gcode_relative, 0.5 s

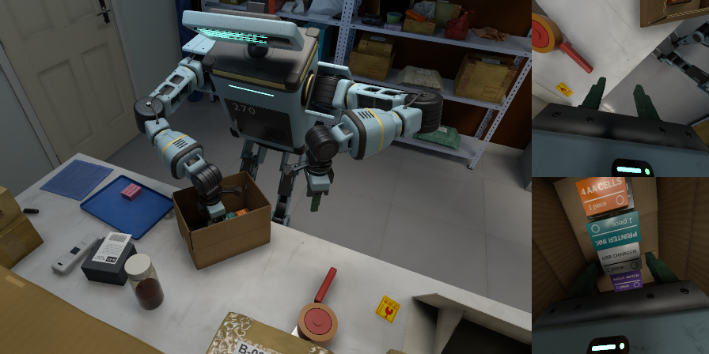R 497 33 844, -5 5 -100, 64 77 1, 84. L 422 324 1011, 0 0 -100, -87 -49 0, 50. Base. Camera 1123 463 1729, -69 -28 -67, -40 92 2

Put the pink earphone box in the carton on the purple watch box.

T1 G91 G1 X-2.3 Y-11.4 Z119.8 A0.1 B-0.2 C-1.5 S83.9
